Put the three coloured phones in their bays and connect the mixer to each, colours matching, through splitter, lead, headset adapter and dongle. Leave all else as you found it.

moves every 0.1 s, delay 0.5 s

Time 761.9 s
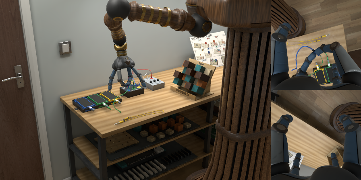C523 R721666810500600500407500462195t500390679i609500679m500609679r391500679e800605742 L484686691513595473451482415002t500510663i615500677m500489663r384500677e481562624

L468525497505510500500
L468525497505511500500e497521501
L469524498506510501500e498520500
L475521501509507504500e503519490
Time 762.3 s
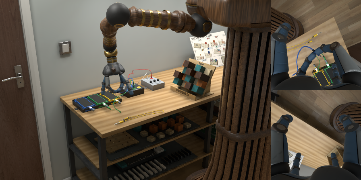C523 R721666810500600500407500462195t500390679i609500679m500609679r391500679e800605742 L469695688512596475434489425002t500510663i615500677m500489663r384500677e480569621

L482519504513504508500e509517479
L486518505515503510500e511516477
L487517506514502510500e512518476
Re499501502 L488517506513502508500e511520480
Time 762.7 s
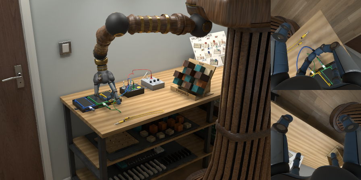C523 R721666810500600500407500462195t500390679i609500679m500609679r391500679e800605742 L454707687511598481423496436002t500510663i615500677m500489663r384500677e479579620

L489516506511502507500m498514488
L492515505
L497513504
L499507503
